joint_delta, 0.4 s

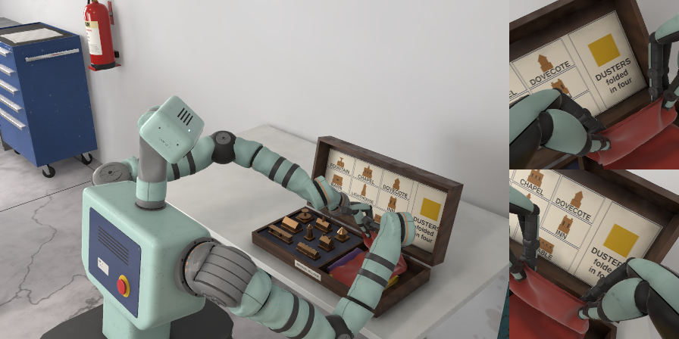R joints 46 27 10 96 69 -99 46, 630 -259 112, 17 37 -91, 98 1 19, 0, tips 12 33 106, 19 42 105, 2 39 106. L joints 115 13 -103 65 72 -49 122, 629 -169 110, 17 -38 -91, -98 -1 -18, 0, tips 13 -32 106, 19 -41 105, 4 -41 106. Torso joints 201. Base. Camera -466 -993 953, 58 69 -43, 76 -65 -3

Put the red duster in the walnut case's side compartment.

R430490511581494527486500t503526489i496484492m502492496 L508510480595407449644500t502474488i496516492m500508495 B500500500
